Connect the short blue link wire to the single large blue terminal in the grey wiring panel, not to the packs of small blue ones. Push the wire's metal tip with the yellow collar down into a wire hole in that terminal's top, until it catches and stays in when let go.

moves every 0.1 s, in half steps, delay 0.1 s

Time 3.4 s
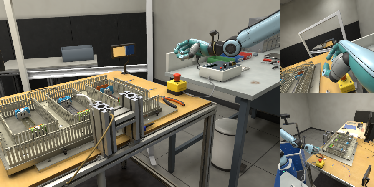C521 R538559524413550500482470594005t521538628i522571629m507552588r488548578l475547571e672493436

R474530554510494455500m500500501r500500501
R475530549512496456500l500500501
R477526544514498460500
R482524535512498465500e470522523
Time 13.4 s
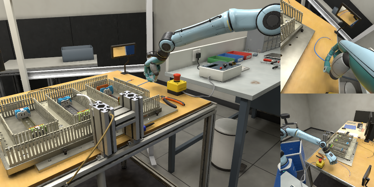C521 R509598548497600499453499588000t521548629i524562630m508554575r488551567l474550561e620516468

R448410461496524521500
R440420453494524522500
R433432447494526522500
R425446442493528525500
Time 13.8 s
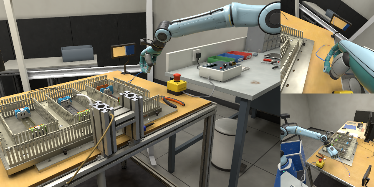C521 R500583542485599498465497594000t521548629i524562630m508554575r488551567l474550561e619514464

R419460438493530525500
R415480435493530525500
R415492433493528525500
R418500436495526524500
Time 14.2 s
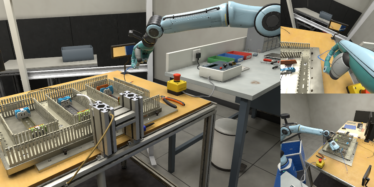C521 R486575531471596497482497598000t521548629i524562630m508554575r488551567l474550561e612516461

R425506442496524521500
R437506452497520519500t501510494
R450506462497516514500
R467502472497512510500
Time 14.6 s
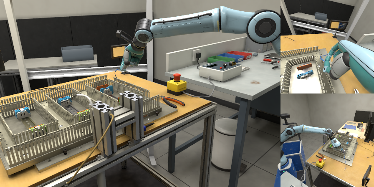C521 R472576521458591500497499600000t521548629i524562630m508554575r488551567l474550561e604521457

R477502481499506507500
R487500490
R494502496499502503500
hold
